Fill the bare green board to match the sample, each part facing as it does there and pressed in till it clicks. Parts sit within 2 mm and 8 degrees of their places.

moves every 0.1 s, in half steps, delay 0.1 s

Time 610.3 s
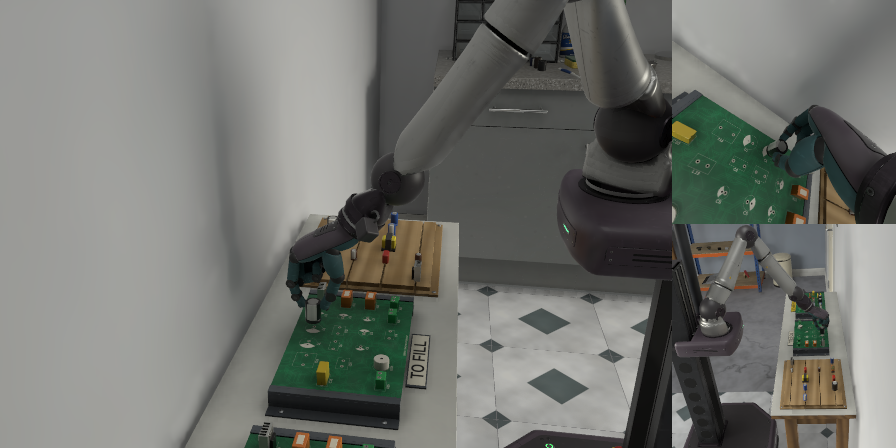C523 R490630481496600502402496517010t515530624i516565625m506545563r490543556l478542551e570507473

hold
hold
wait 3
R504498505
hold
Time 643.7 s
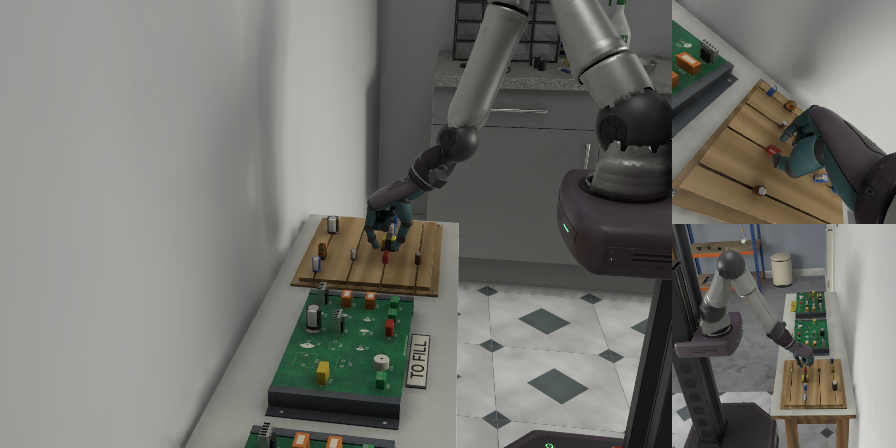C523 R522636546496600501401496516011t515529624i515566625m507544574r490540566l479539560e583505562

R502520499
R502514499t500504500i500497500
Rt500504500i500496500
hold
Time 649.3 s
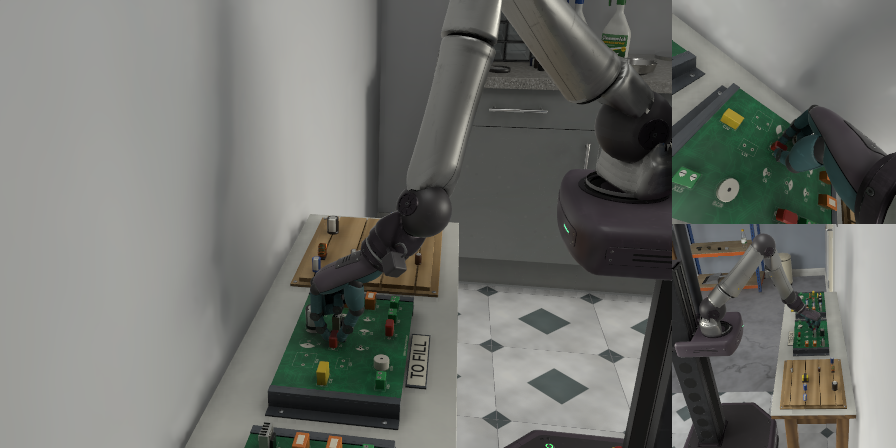C523 R498637470495600501402495517000t515537624i516558625m507545563r490543556l478542551e553510503

R503500503t501507498i501493498
R503498503t500501500i500499500
Rt500498500i500502500
Rt500497500i500503500
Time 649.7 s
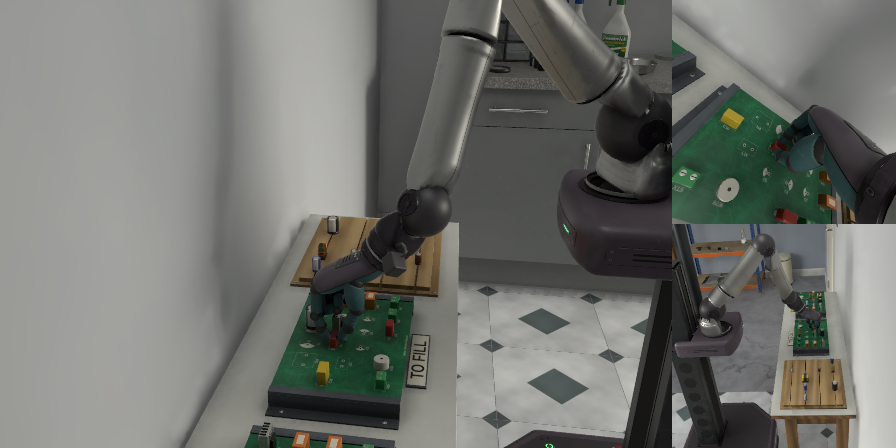C523 R498637470496600501402495517002t515536624i516559625m507545563r490543556l478542551e553510503

hold
R501498502
Rt500498500m500500502r500498502l500499501
R500496500t500498500m500499506r500499504l501498505
R501486502t500498500m500499504r500499503l500499504
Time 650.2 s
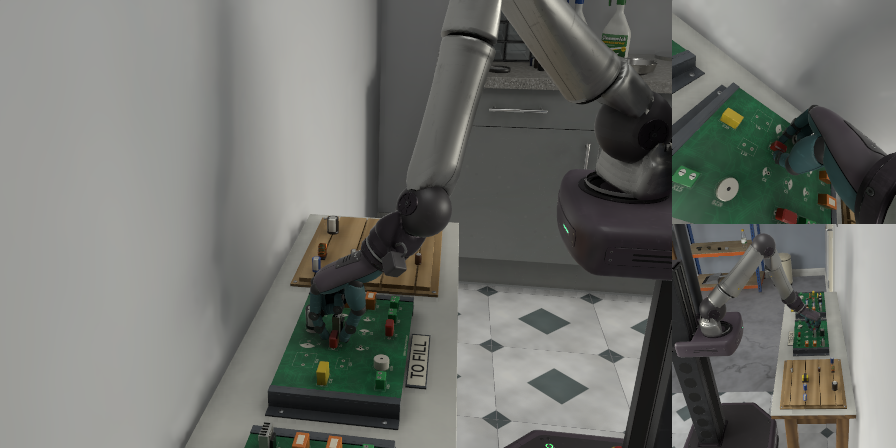C523 R499637470496600501402496517006t515533624i516562625m507545563r490542557l478541551e554510503

R504472505500502500500m499499506r500499506l500499503
R513456520500512500500m499499505l500500502
R524448540500522500500t500497500i499504500m500500505r500499505
R533454560500534500500r500500502l501500502
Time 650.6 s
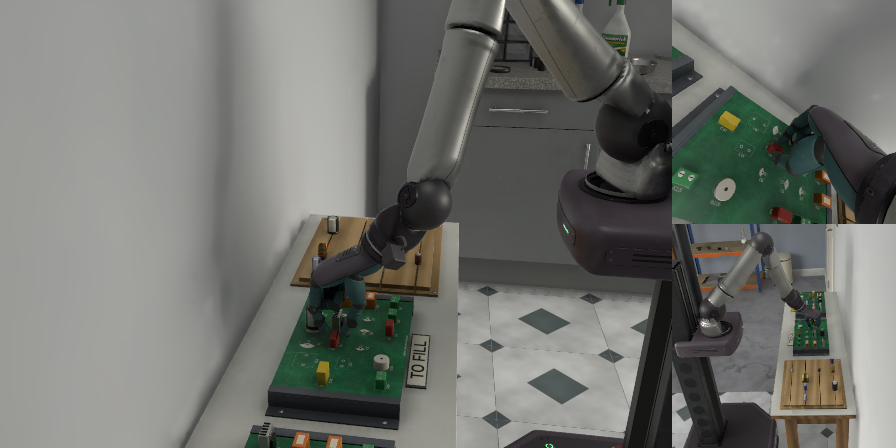C523 R499634471496600501402496519007t515531624i516562625m506543571r490540563l478539556e556507504

R541468574500544500500m500500502r500500502
R547482582500548500500l500500502
R548492586500550500500t500499500l500500502
R546496587500552500500
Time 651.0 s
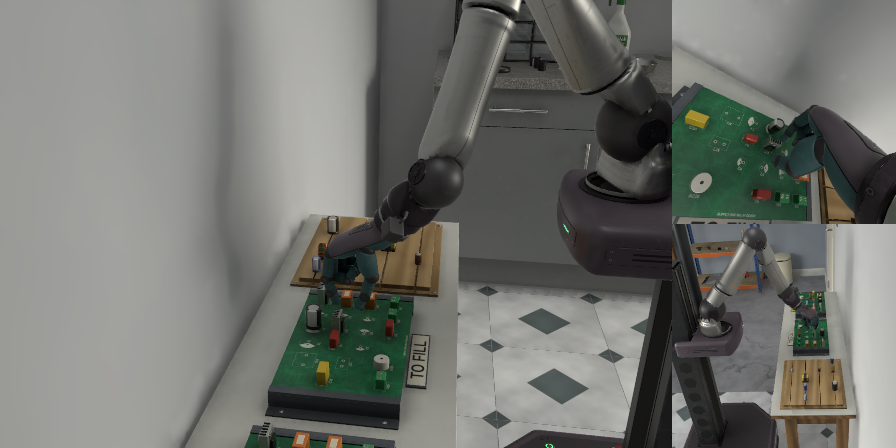C523 R504628481496600502408496539011t515528624i515566625m506543574r490540566l478539558e562501506

R547498589502552499500
R549500588501552497500
R548500586499550498500
R548500586500550500500
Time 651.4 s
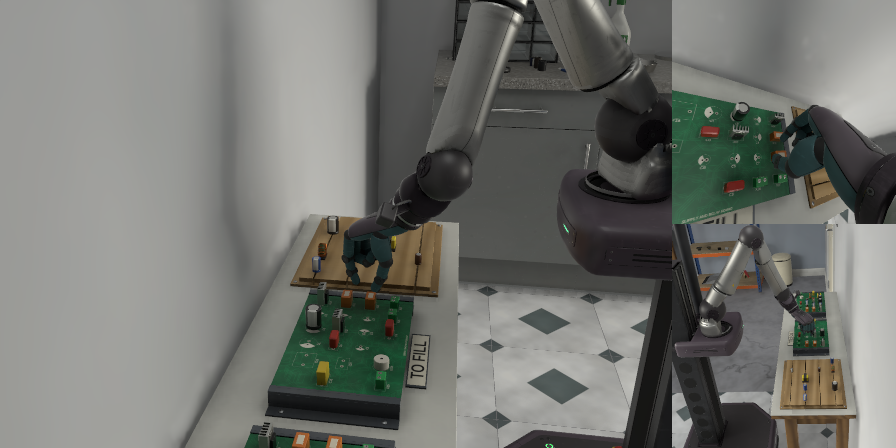C523 R512628495497600503423496564012t515528624i515566625m506543574r490540566l478539559e565499508

R546498587500550500500
R549498588500552500500
R546498587500552500500
R548498586500552500500
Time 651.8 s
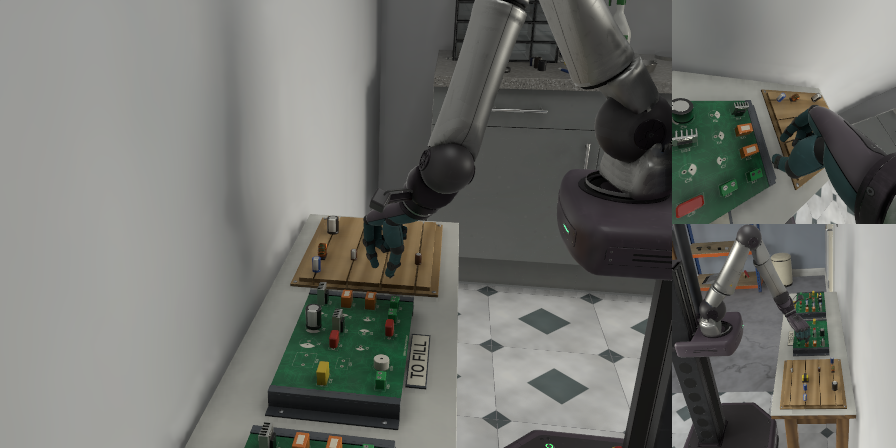C523 R519628509498600503444496583012t515528624i515566625m506543574r490540566l478539559e567498511

R548500586500550500500
R548500586500550500500
R549500588500550500500
R547500589500552500500
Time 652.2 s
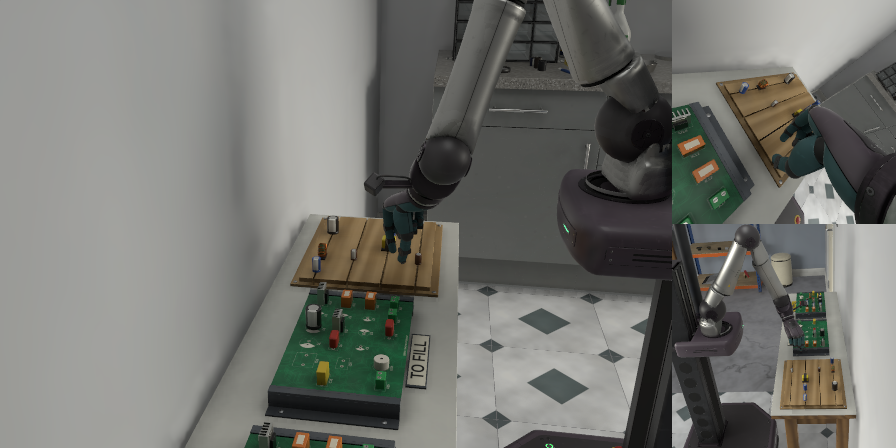C523 R527628523499600503470496595012t515528624i515566625m506543574r490540566l478539559e568497514

R546504587500552500500
R544514581500548500500
R541524574500544500500
R533532556499532498500
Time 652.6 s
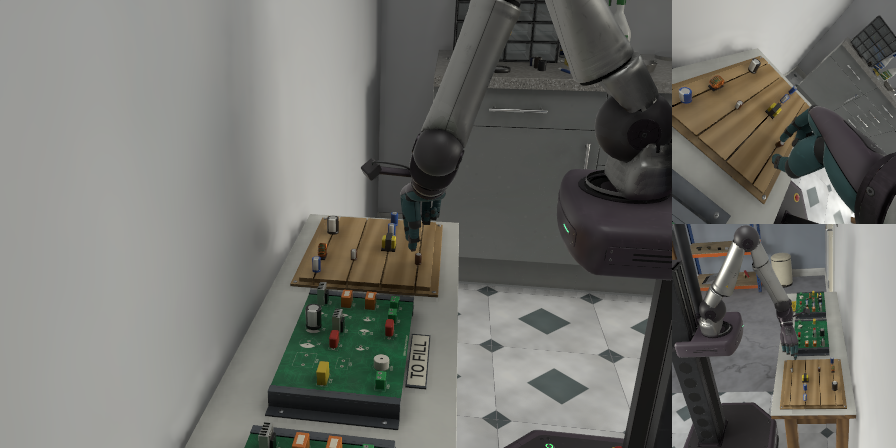C523 R534629537499600503498497600012t515528624i515566625m506543574r490540566l478539559e569497519

R520534535500520500500
R512526517
R505516507
hold
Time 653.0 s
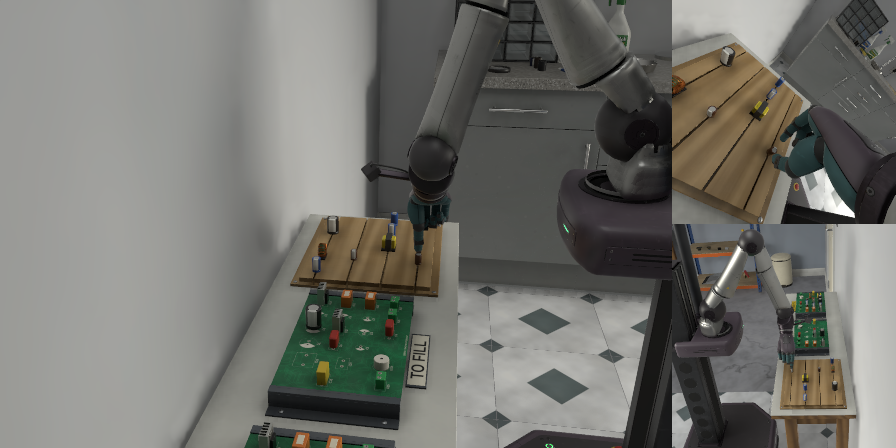C523 R538633544500600503512497599012t515528624i515566625m506543574r490540566l478539559e565500522

hold
hold
hold
R503508501500504500500
R503516501500508500500
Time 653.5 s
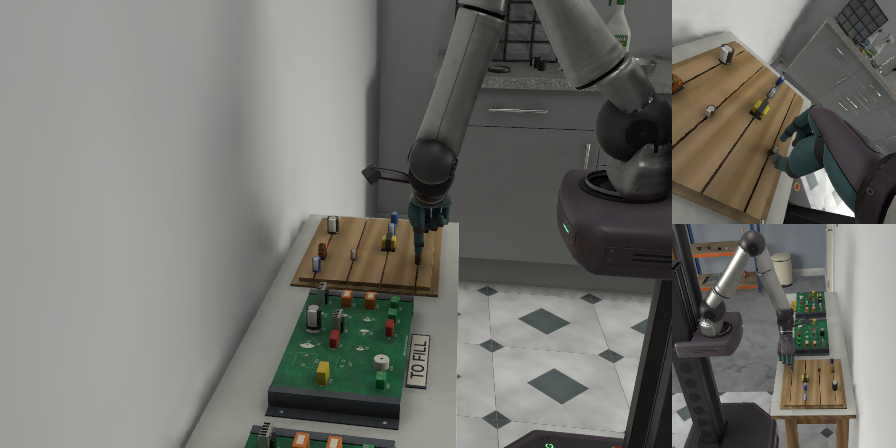C523 R538635544500600503513497599012t515528624i515566625m506543574r490540566l478539559e564501522

R503524501
R502524499t500505500i500495500
R502520499500502500500
R502514499t500505500i500495500
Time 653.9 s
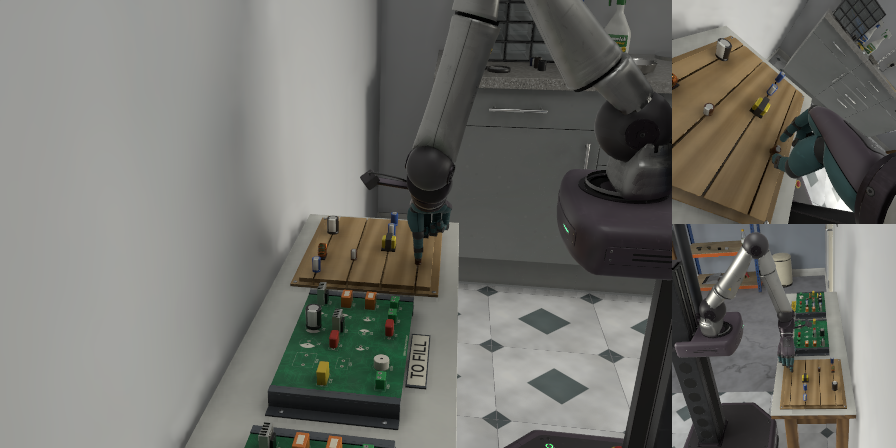C523 R538638544500600503516497599010t515529624i515565626m506543574r490540566l478539559e560503522

R503508501t500504500i501494500
Rt500504500i501495500
Rt500502500i500498500
Rt501505498i501494498m500500499r500500499
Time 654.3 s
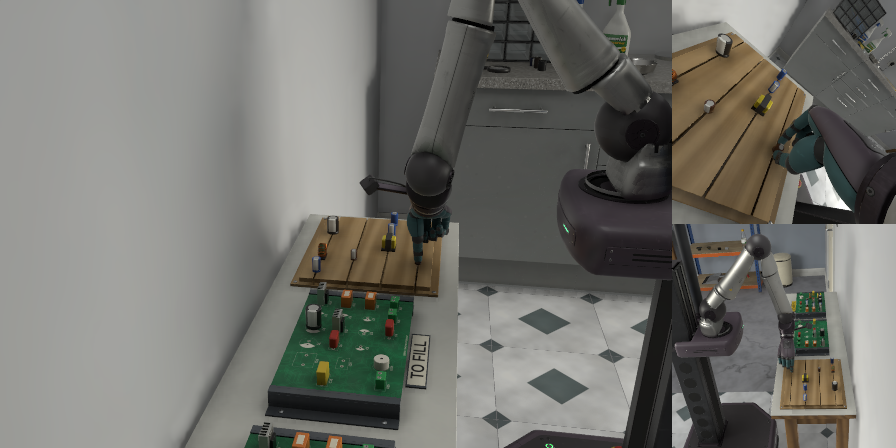C523 R538640544500600503516497599002t515534625i516559626m506543574r490540566l478539559e559505522

Rt501511496i502488495m500500497r500500497l501500498
Rt502516495i503484494
Ri502486495m500500497r500500497l501500497
R501498502t502516495m500500497r500500497
R501486502t501515495i502485494m500500497r500500497l501500498
R500472500500498500500m500500497r500500497l500500498
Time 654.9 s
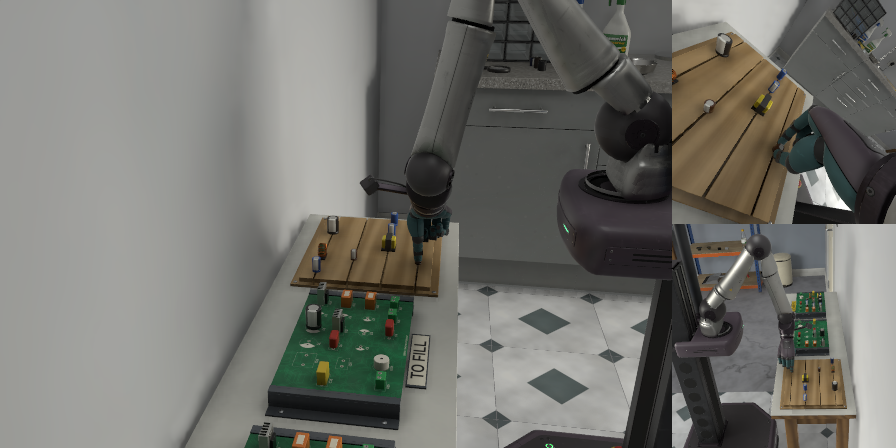C523 R538640544500600503516497599000t515535624i516558625m506544570r490540562l479540556e559505522

R499450492500490500500
R495436483500478500500m500500497r500501497l500500498
R488442466500458500500
R484458453500442500500t502515495m500500497r500501498l500501498
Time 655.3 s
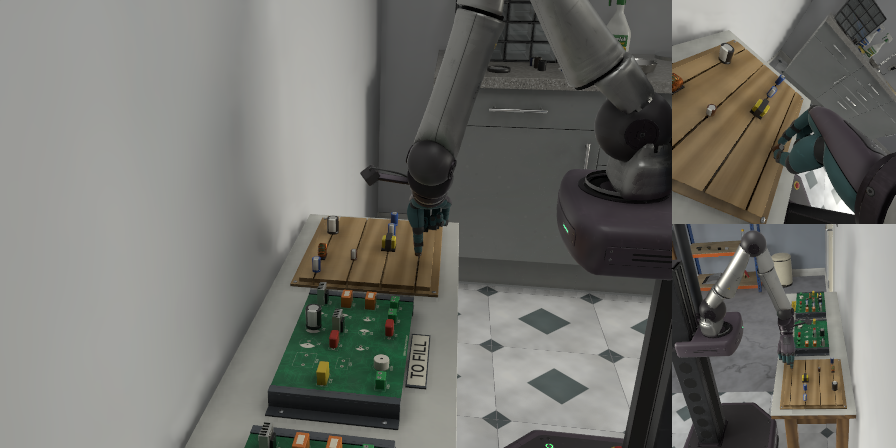C523 R537634543500600503512497599000t515535624i516558625m506544567r490540559l479540554e565500522

R479476442500432500500
R477488438500426500500
R477494436500424500500m500501498r500501499l500501499
R478498435500424500500
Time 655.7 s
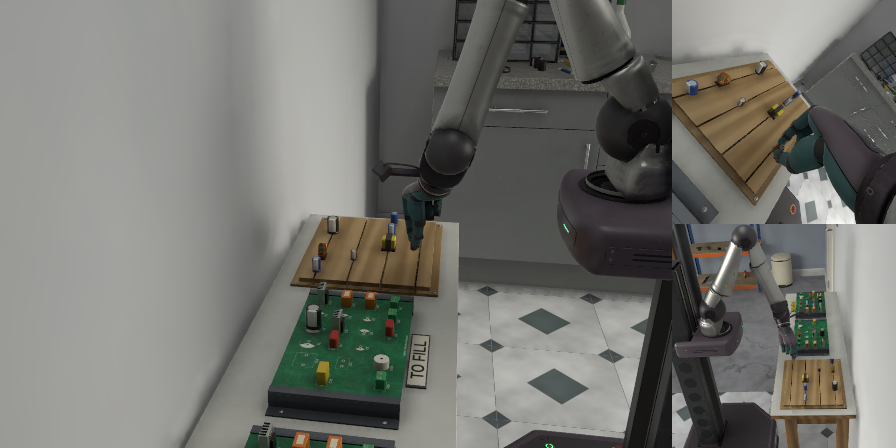C523 R535628536500600504483496598001t515535624i516558625m506544564r490541557l478541552e571495518

R478498435500424500500
R479498437500424500500r499501499
R477498438498424501500
R477498438498424501500
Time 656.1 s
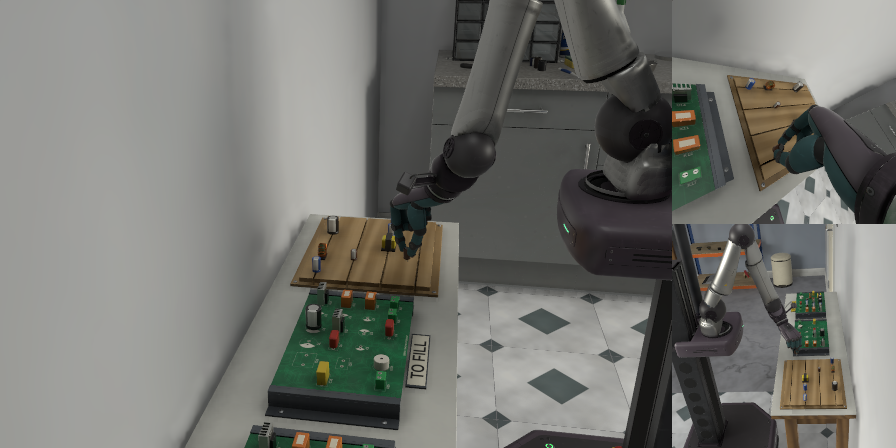C523 R530628524498600503439496579001t515535624i516558625m507545563r490542556l478541551e573494516

R477498438498424501500
R479498437500424500500
R479500437500424500500
R477500438501424502500
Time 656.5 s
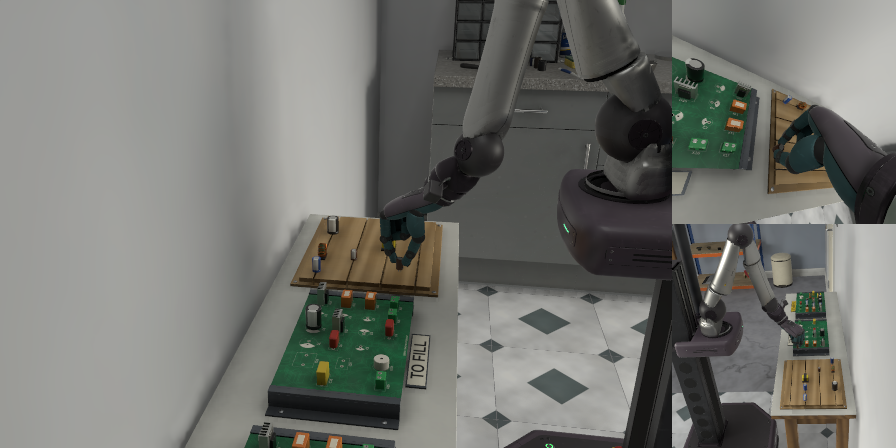C523 R526628514497600502412497547001t515535624i516558625m507545563r490542556l478541551e574493517

R477498438499424503500
R477498438498424501500
R477498438498422501500
R477498438498422501500
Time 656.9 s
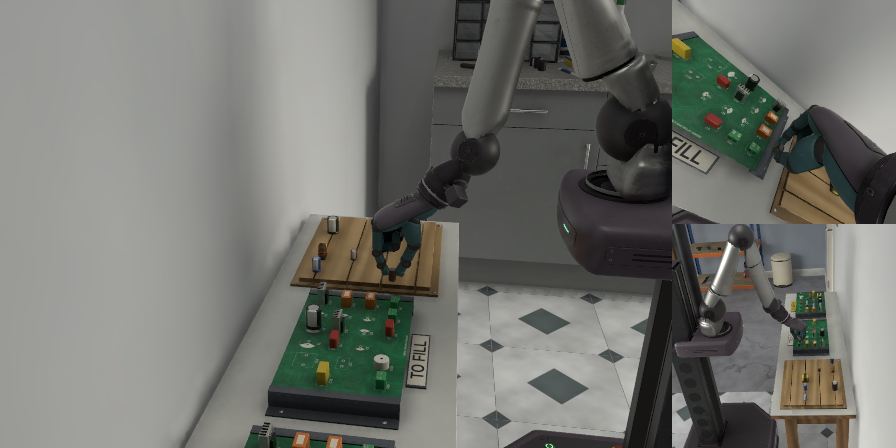C523 R522628504496600501400496506001t515535624i516558625m507545563r490542556l478541551e574494521

R476498439498424501500
R476498439498424501500
R476498439498424501500
R476498439499424503500
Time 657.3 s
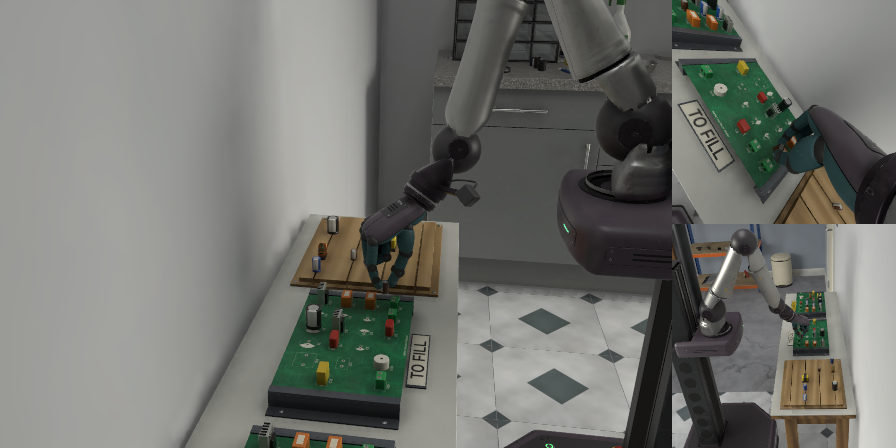C523 R518628493497600499407497464001t515535624i516558625m507545563r490542556l478541551e571497531

R476498439499424503500
R476498439498424501500
R474498439498424501500
R473500442498424501500
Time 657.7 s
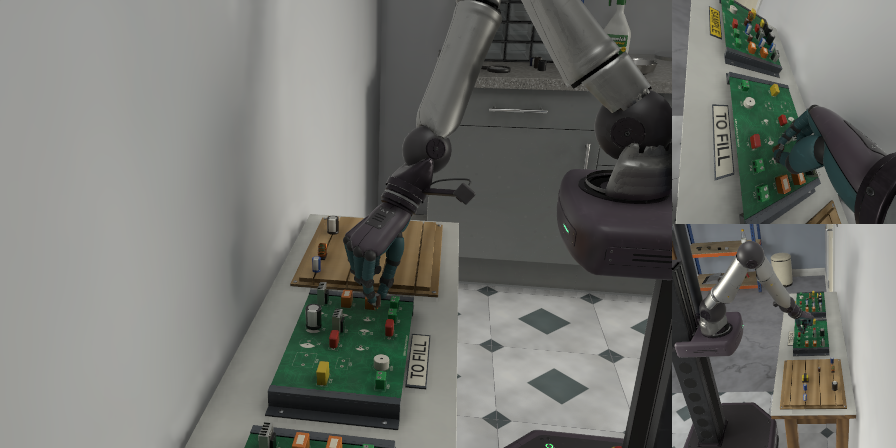C523 R514628483497600498430497429001t515535624i516558625m507545563r490542556l478541551e566506545

R474502444499426503500e445610570
R476506445498432501500e444608546
R482514453498444501500e448592525
R489520464498458501500
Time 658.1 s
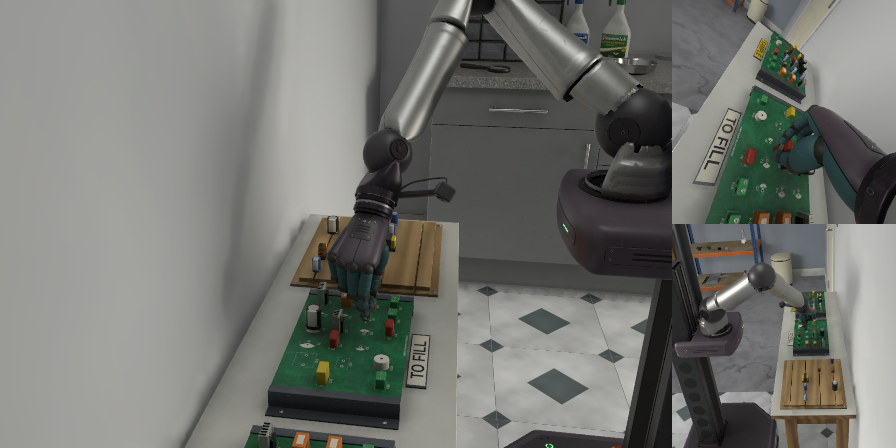C523 R510629474498600497460497408001t515535624i516558625m507545563r490542556l478541551e558523557

R495520478498474501500
R498520490
R500516496
R502514499
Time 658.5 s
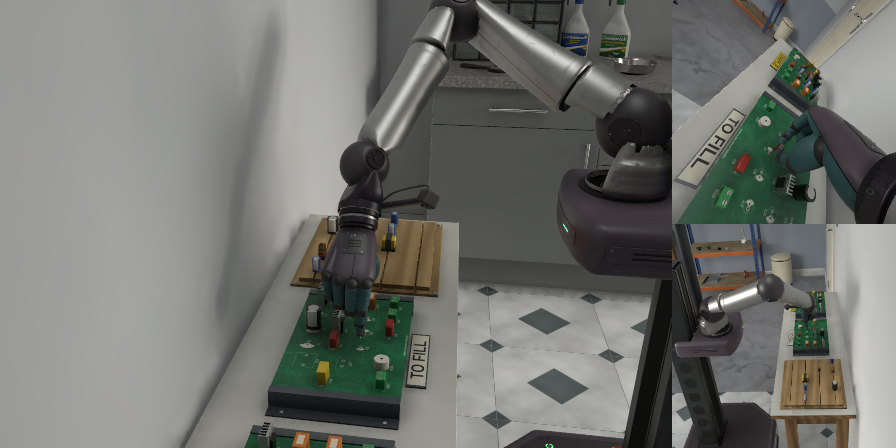C523 R508632469499600496483496402001t515535624i516558625m507545563r490542556l478541551e552533559

hold
R503506501
hold
hold
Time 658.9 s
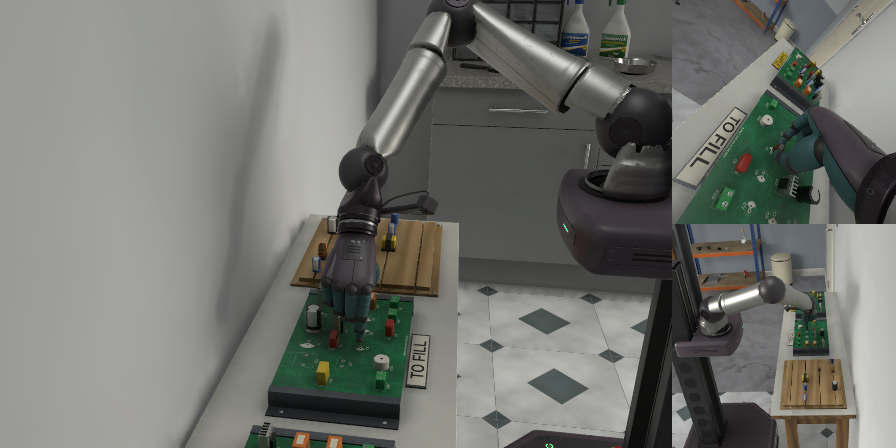C523 R508634468499600496483496401001t515535624i516558625m507545563r490542556l478541551e551534559

hold
hold
R500500500500498500500
R500504500501496497500
R500508500
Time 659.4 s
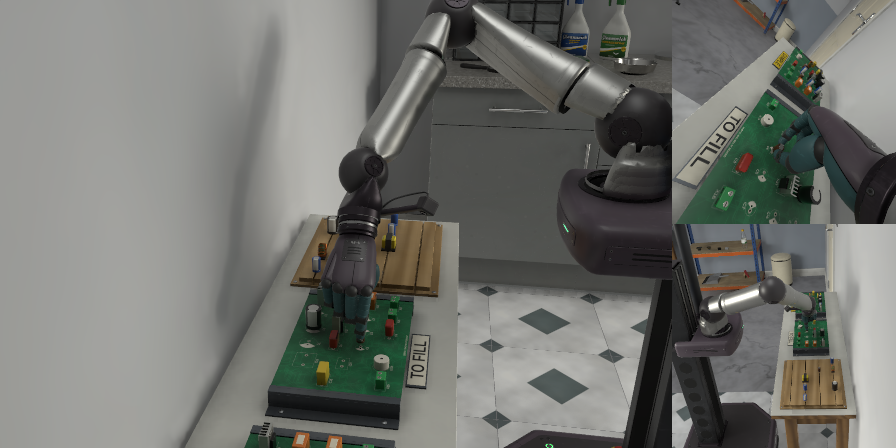C523 R508635468499600496484496401001t515535624i516558625m507545563r490542556l478541551e551534559

R502510499
R503510501
R503510501t502513495i502489496r500501500
R503512501t502511496i501491497
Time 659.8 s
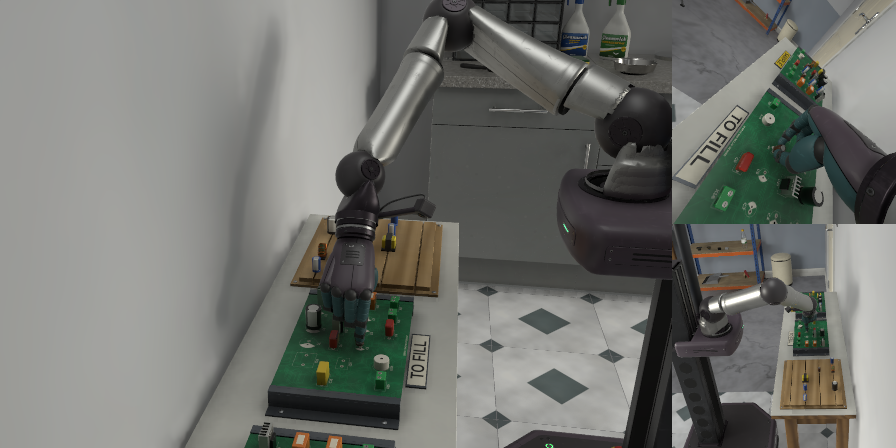C523 R508636468500600496485496401000t515535624i516557625m507545563r490542556l478541551e550536558

Rt502512496i502489496
R503510501t502513495i502487495
Rt502514495i502486495
hold
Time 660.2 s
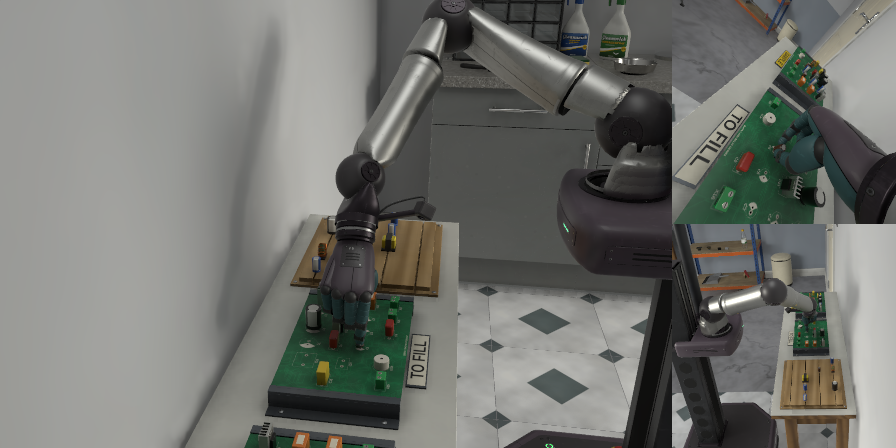C523 R508637468500600496485496401000t515536623i516557625m507545563r490543556l478541551e549536558

hold
R503498503
R503490503
R503486503
